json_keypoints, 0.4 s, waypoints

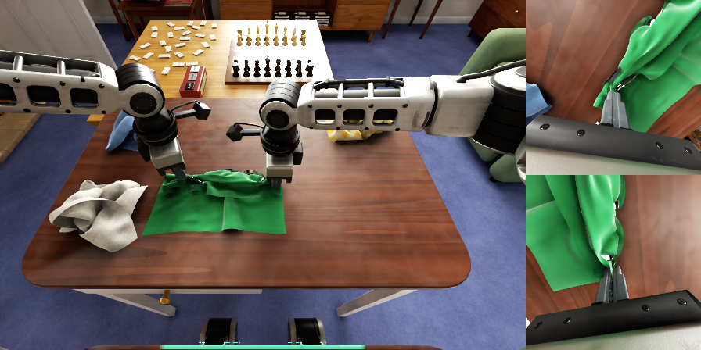R 416 -30 814, 0 0 -100, 100 0 0, 3. L 421 181 838, 1 -1 -100, -93 -36 0, 0. Base. Head 0 54. Camera 112 0 1262, 58 0 -81, 0 -100 0
{"right": {"points": [416.6, -30.1, 934.3, 404.9, -30.3, 814.4, 427.8, -30.3, 814.3]}, "left": {"points": [419.9, 182.2, 958.1, 411.3, 177.7, 838.1, 429.9, 185.0, 838.1]}, "base": [0.0, 0.0, 0.000], "head": [0.000, 0.950]}

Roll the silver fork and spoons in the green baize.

{"right": {"points": [416.8, -29.8, 933.8, 406.7, -30.2, 813.8, 426.8, -30.2, 813.8]}, "left": {"points": [419.4, 181.9, 963.8, 400.5, 173.7, 843.9, 437.7, 188.3, 843.7]}, "base": [-0.1, 0.0, 0.000], "head": [0.002, 0.952]}
